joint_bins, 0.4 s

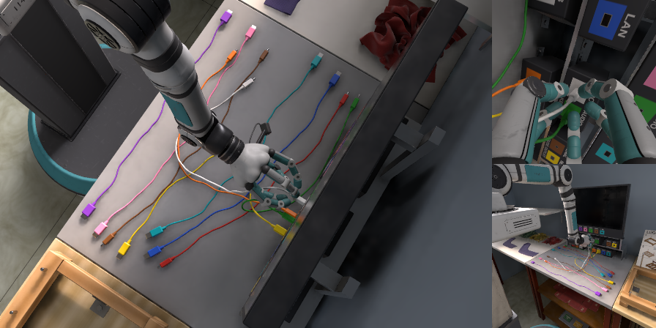R joints 3 79 94 -3 -62 37, 733 -25 136, 93 -1 -38, 30 -60 75, 32, tips 0 -25 146, 21 -7 146, 14 19 146, -14 19 146, -23 -7 146. Torso joints 915. Base. Camera 748 -245 1274, -11 19 -98, 85 53 1

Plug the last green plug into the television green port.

128 91 164 127 154 129 56 128 128 128 128 128 128 128 128 128 128 128 128 128 128 128 128 128 128 128
